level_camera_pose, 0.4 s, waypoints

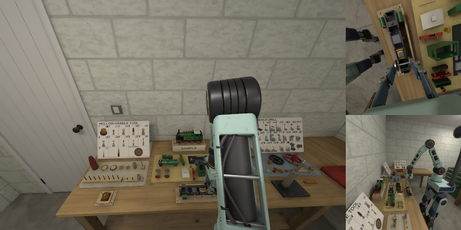R 208 671 390, 1 100 1, -3 -1 100, 48. Base. Camera 759, 0 48 88, 100 0 0
R552668347501600501497499600048 B500500500

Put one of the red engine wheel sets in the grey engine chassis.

R552669347500600502497498600038
